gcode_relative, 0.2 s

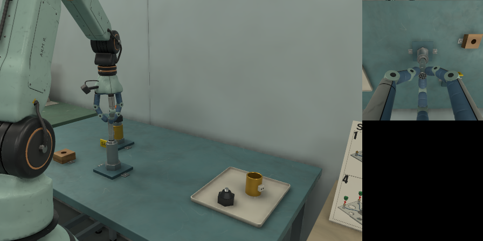R 395 149 1047, 0 1 -100, 58 81 1, 12, tips 0 -14 146, 12 7 145, -12 7 145. Base. Camera -324 -554 1349, 82 48 -30, 51 -86 1

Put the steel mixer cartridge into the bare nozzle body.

G91 G1 X0.1 Y0.1 Z-4.3 A0.0 B0.0 C0.0 S0.1
